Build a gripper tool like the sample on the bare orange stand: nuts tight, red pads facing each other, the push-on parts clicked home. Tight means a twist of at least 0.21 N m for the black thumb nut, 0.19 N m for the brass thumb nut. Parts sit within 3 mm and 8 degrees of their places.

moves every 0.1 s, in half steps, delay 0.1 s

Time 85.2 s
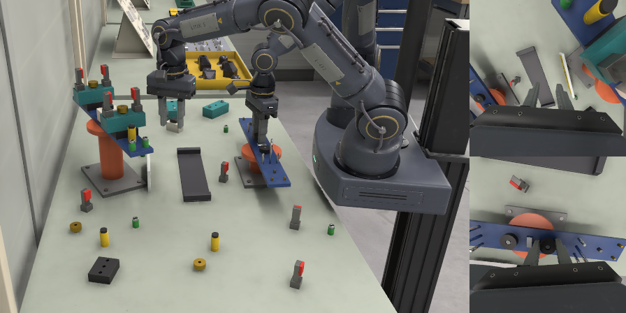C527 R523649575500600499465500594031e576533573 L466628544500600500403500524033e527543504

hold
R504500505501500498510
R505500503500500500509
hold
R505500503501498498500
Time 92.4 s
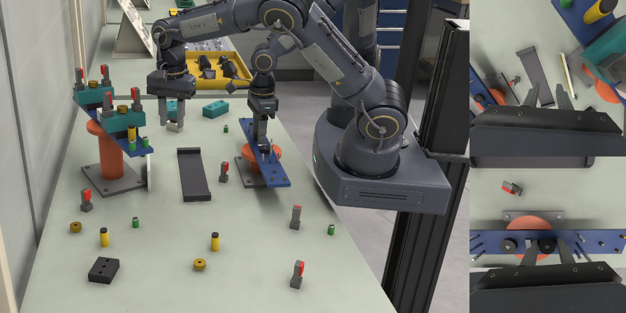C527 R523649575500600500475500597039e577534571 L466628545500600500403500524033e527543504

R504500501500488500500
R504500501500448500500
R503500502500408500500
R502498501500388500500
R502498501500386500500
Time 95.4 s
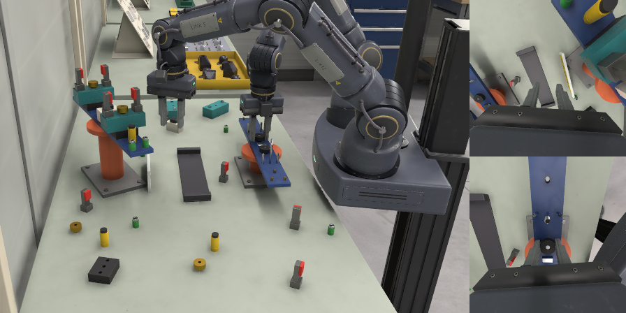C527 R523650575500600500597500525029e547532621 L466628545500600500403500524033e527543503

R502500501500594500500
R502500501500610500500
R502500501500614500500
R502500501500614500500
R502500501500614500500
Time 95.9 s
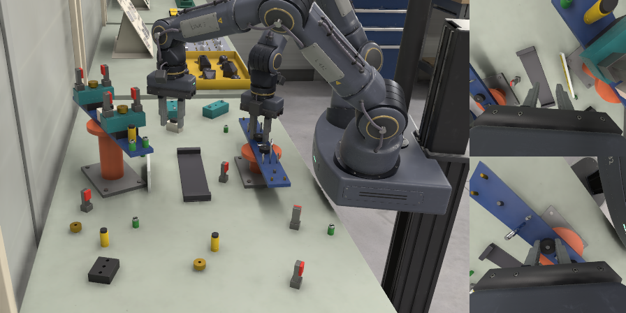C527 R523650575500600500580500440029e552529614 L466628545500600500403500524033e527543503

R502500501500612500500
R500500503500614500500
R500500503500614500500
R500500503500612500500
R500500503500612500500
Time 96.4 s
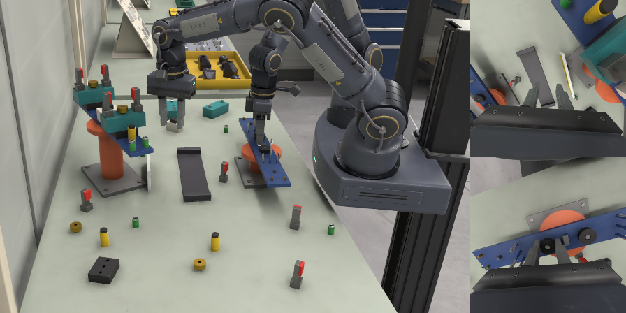C527 R523650575500600500486500401029e558527604 L466628544500600500403500524033e527543503

R500500503500612500500
R499500504500612500500
R499500504500614500500
R501500506502610501500
R501500506502612501500
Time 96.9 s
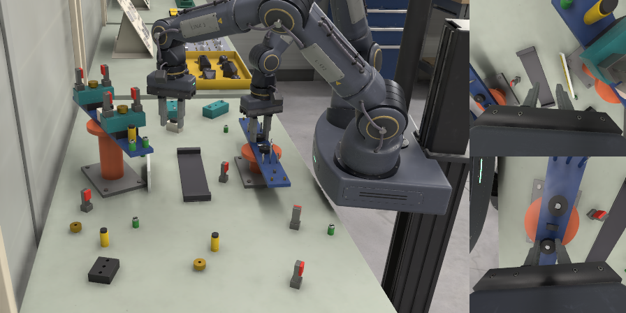C527 R523650575500600500406500465029e564527593 L466628544500600500403500524033e527543503

R501500506502612501500
R501500506502610501500
R501500506500588500500
R504500505501566498500
R504500505501552498500
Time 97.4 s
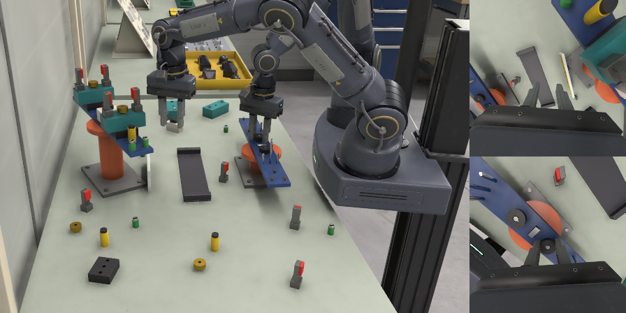C527 R523650575500600499416500554029e571529582 L466628544500600500403500524033e527543504

R504500505501544498500
R504500505501536498500
R504500505501530498500
hold
R504500505501506498500
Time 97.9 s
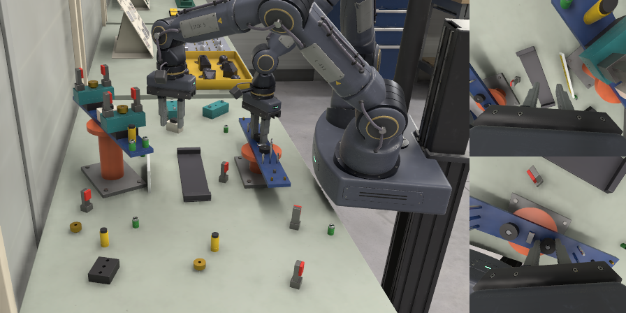C527 R523650575500600500439500579029e574531577 L466628544500600500403500524033e527543504

hold
hold
R504500505500502500510
hold
hold
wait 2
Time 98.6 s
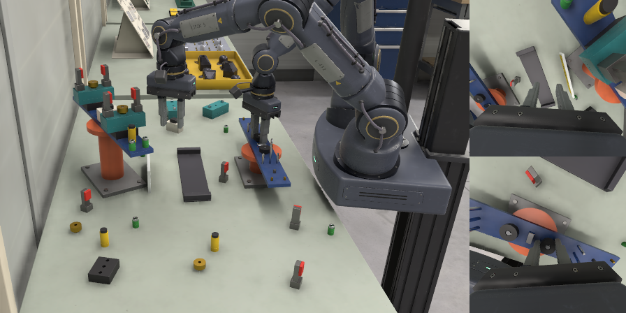C527 R523650575500600500440500580034e574531577 L466628544500600500403500524033e527543503

hold
R502492501
R500464503500494500500
R491440509500486500500
R464442526500468500500
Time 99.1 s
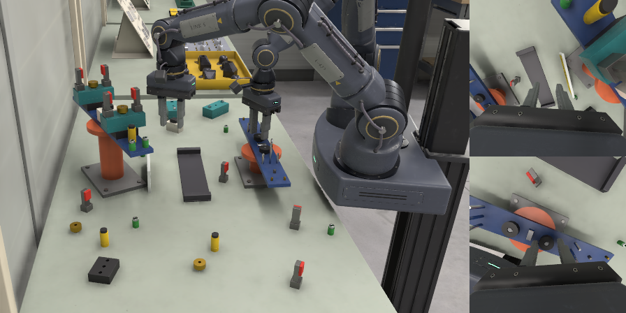C527 R522645576500600500438500578039e576530578 L466628544500600500403500524033e527543504

R435458547500450500500
R416482563500446500500
R413500573500446500490 L502500501
R424510586500446500500
R439512599502444501500
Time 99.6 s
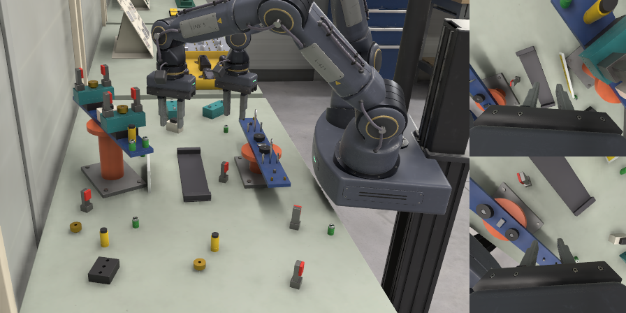C527 R503638591501600500410501543039e564528590 L466628545500600500403500524033e527543503

R465514610502446501500
R489514615499446502500
R509520615499446502500
R518530609500444500500
R519552587500446500500
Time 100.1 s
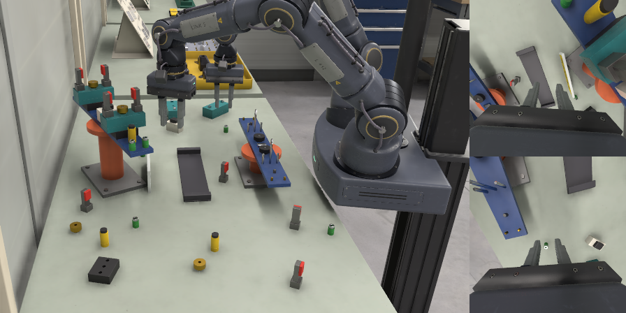C527 R497643621500600500400500493029e552529611 L466628545500600500403500524033e527543503

R515568565500450500500
R509566536502462501500
R505554513502476501500
R504532501500488500500
R503514500
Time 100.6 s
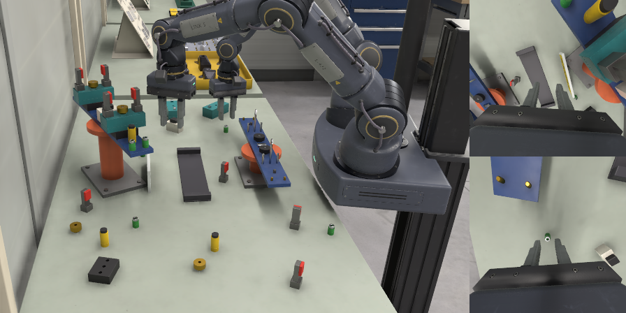C527 R499659633500600500409500459029e543535623 L466628545500600500403500524033e527543503

hold
hold
R503500500
R502512501
R502524501
R502526501
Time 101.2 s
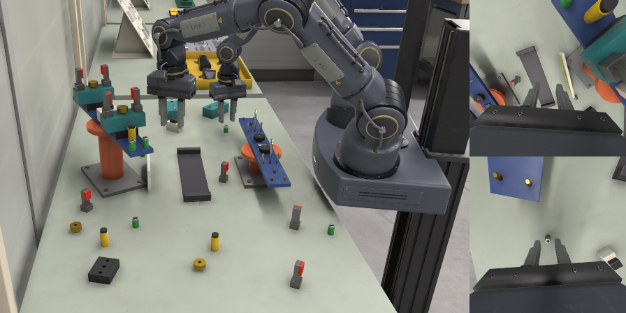C527 R499661633500600500409500458029e541537624 L466628545500600500403500524033e527543503

R502518501
R502510501
hold
hold
R503498500500500500471
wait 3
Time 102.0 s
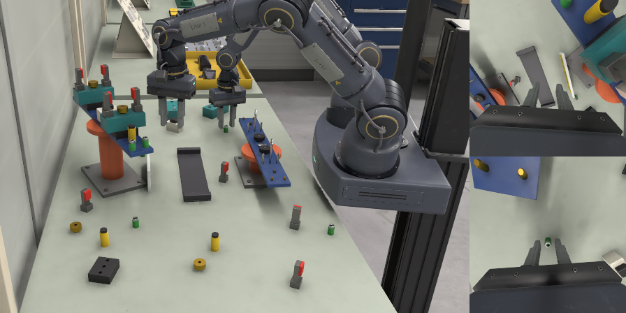C527 R499666633500600500409500458029e538540624 L466628545500600500403500524033e527543503

hold
hold
hold
hold
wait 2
R501468498500498500500
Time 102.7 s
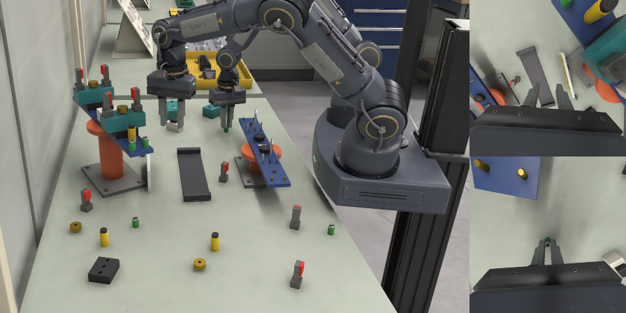C527 R499666633500600500409500458011e538540624 L466628545500600500403500524033e527543503

R506438495502492501500
R519420484502488501500
R533414472500484500500
R549422456500482500500
R561438443500482500500
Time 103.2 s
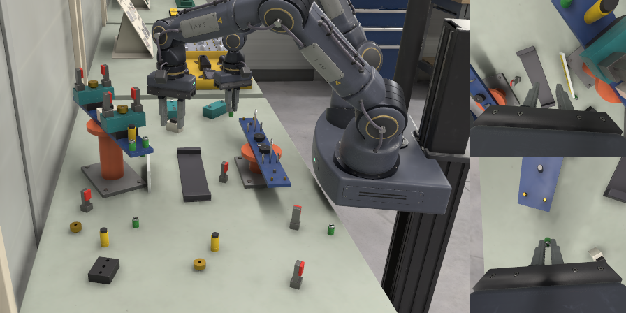C527 R504648628499600500414500449011e551530623 L466628545500600500403500524033e527543503

R565456440501484498500
R562466441500484497500
R552484451498486499500
R537502465500490500500
R520512482
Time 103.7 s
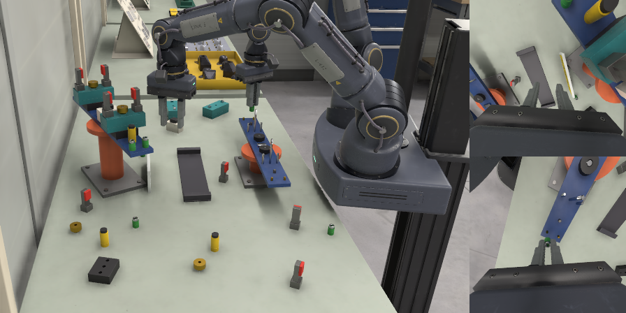C527 R520639614500600500422500437011e569521622 L466628545500600500403500524033e527543503

R509514494
R503510500
R500506500
hold
hold
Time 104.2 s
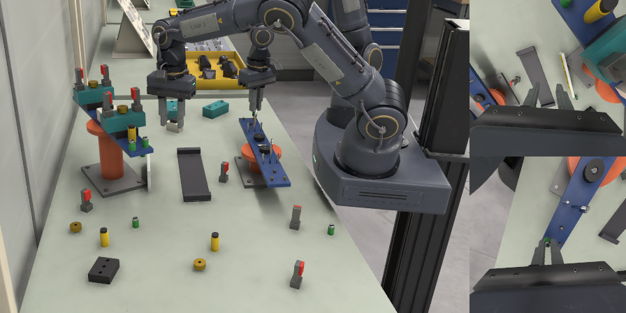C527 R521642612500600500423500436011e568521620 L466628545500600500403500524033e527543503

R503500500
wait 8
R500500500
R499502502
R500504500
R502504501
R503506500
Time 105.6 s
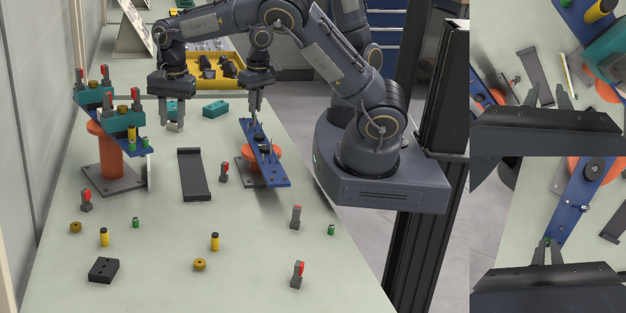C527 R521643612500600500423500437011e567522620 L466628545500600500403500524033e527543503

R503508500
hold
hold
hold
R502508501
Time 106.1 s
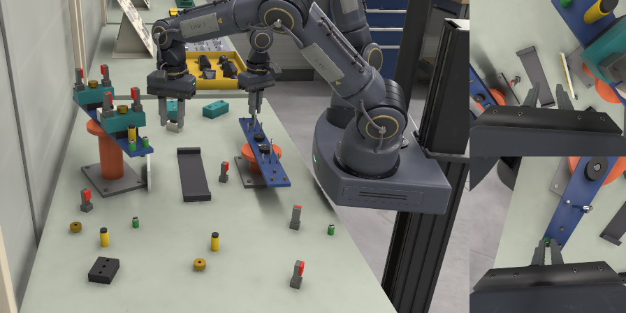C527 R521645612500600500423500437011e566522619 L466628545500600500403500524033e527543503

R502518501
R503518500
R503522500
hold
R503520500
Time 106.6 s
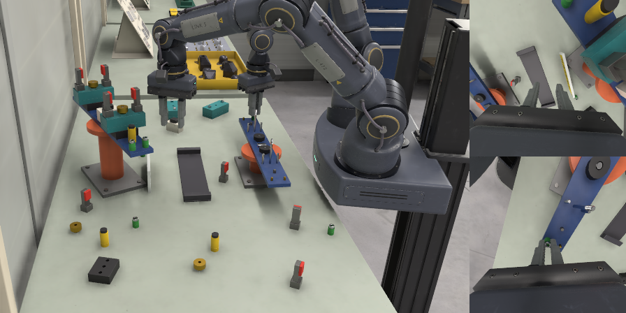C527 R521646613499600501423500437011e565522618 L466628545500600500403500524033e527543504

R503508500
R503496500
R503494500
hold
hold
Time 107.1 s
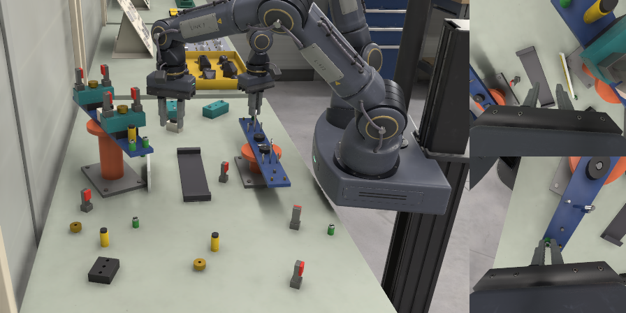C527 R521646613500600500423500436011e565523619 L466628545500600500403500524033e527543503

hold
hold
R503498500
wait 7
R503498500500500500510
R503498500500500500508
hold
hold
hold
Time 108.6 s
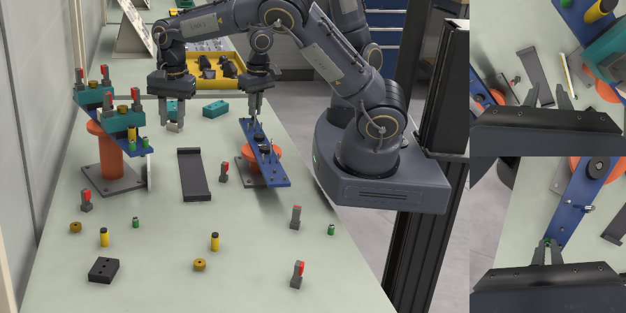C527 R521646613500600500423500437012e565522619 L466628545500600500403500524033e527543503

hold
R497496500 L503496495
R483476500 L512490477503494500500
R463460500500504500500 L520486455504488501500
R434468500500508500500 L529494432507482500500
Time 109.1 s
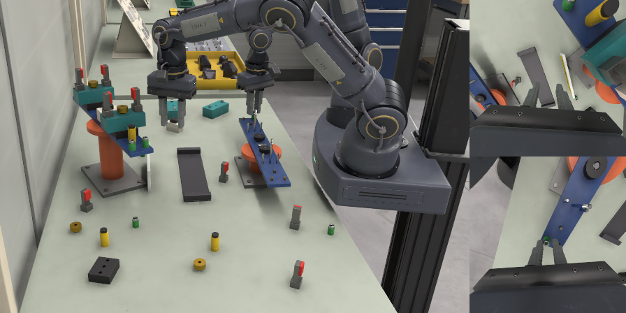C527 R519644613500600500423500437019e566522619 L467627543500600501403500522033e529542502

R411488501500508500500 L532506417508478499500
R404502500500510500500 L531514409510478497500
R414508500500510500500 L525518407508478499500
R438516500 L510518407508478499500
R463520500499504502500 L493518407508478499500
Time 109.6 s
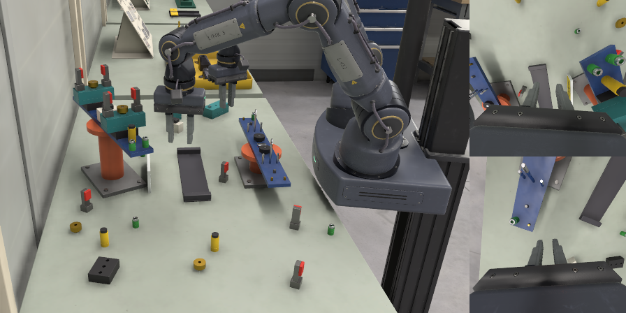C527 R497640612501600501418501443019e554528615 L474629521500600508400500503033e540537489

R484514501 L471520413509478501500
L453522422509478501500
R502498501 L440526433507478500500
L436534445506478502500
L439554459508476503500
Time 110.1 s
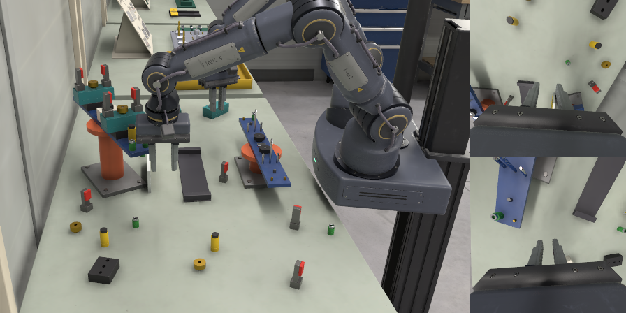C527 R492643612500600500417500444019e549531614 L464636498498599516401501483033e537545481

L449570476509476504500
L461578492508476503500
L475574507507480505500
L486562512505486503500
L495544511503492502500
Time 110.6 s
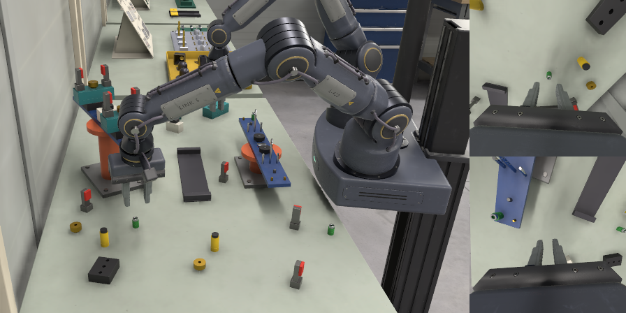C527 R492643612500600500417500444019e549531614 L451654492491597523407501462033e526560477

L499526509
L501512506499498502500
hold
hold
hold
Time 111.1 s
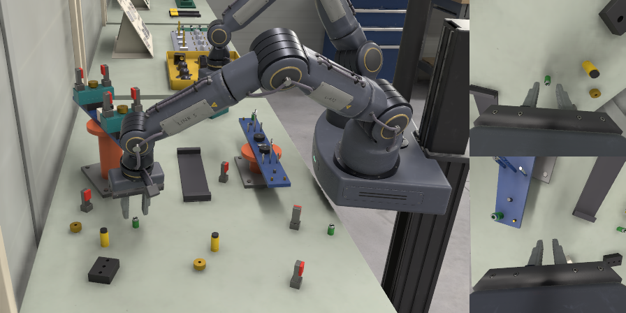C527 R492643612500600500417500444019e549531614 L450662494489597523409500458033e523563477

hold
hold
L502498504
L504496505
L502496504
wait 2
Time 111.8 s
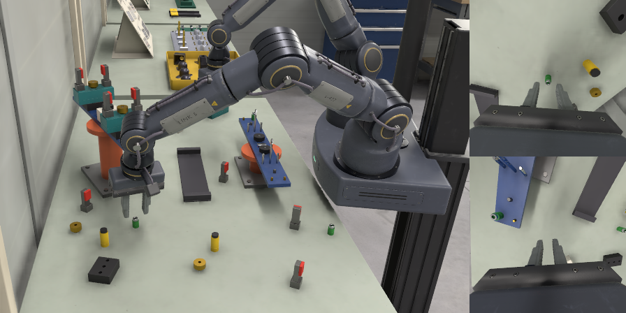C527 R492643612500600500417500444019e549531614 L450661494489597523409500458033e523563477

L503502502
L502516504
L500530507
L498530506
L500522507
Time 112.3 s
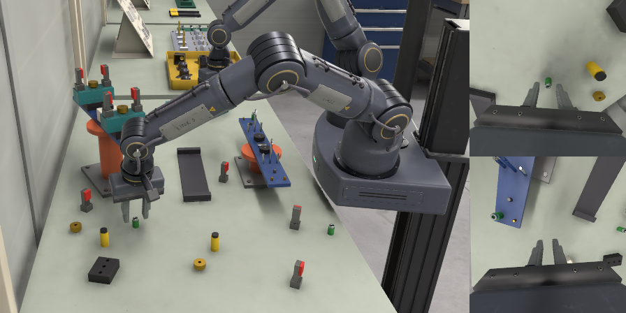C527 R492643612500600500417500444019e549531614 L450666495489597523409500458033e522565477

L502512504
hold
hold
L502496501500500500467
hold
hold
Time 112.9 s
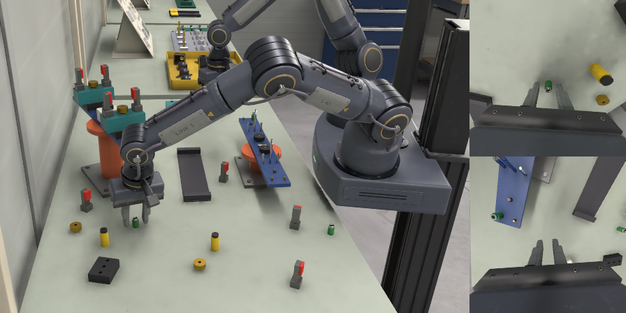C527 R492643612500600500417500444019e549531614 L450668495489597523409500458033e521567478

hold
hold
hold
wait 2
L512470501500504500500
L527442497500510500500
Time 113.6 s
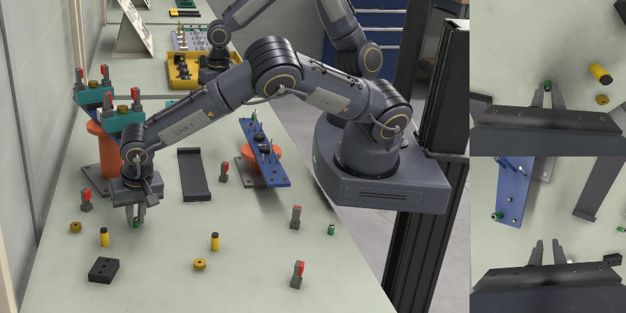C527 R492643612500600500417500444019e549531614 L450668495489597523409500458014e521567478

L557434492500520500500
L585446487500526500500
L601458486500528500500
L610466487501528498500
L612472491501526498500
